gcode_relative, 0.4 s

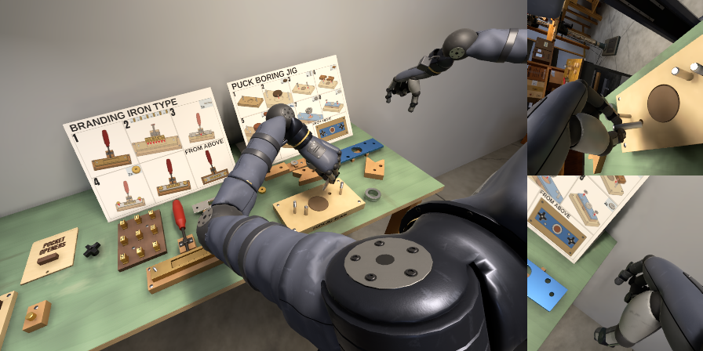R 537 -400 1033, 0 0 -100, 100 5 0, 47, tips 15 5 124, 15 89 126, 6 44 74, -10 40 66, -22 39 60. L 440 -32 957, 6 -41 -91, 97 24 -4, 0, tips 14 -38 124, 16 -57 125, 7 -45 63, -10 -42 56, -22 -42 51. Base. Camera 45 340 1454, 68 -30 -67, -48 -88 -9

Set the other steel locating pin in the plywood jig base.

T1 G91 G1 X0.0 Y0.0 Z0.0 A0.0 B0.0 C0.0 S46.4
T2 G91 G1 X-8.5 Y-4.6 Z-1.6 A-10.4 B-2.0 C-11.0 S0.5
